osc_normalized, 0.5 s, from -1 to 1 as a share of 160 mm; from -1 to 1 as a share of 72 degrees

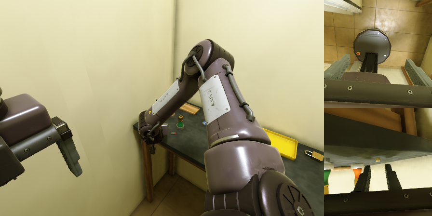R 519 -572 28, 50 -73 -47, 82 57 0, 28. L 303 -56 356, 0 0 -100, 0 -100 0, 110. Camera 108 -73 562, 50 -66 -56, -80 -61 0

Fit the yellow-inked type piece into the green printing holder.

[0.031, -0.040, -0.073, 0.000, 0.000, 0.000, 1.00, 0.000, -0.002, 0.000, 0.000, 0.000, 0.000, -1.00]
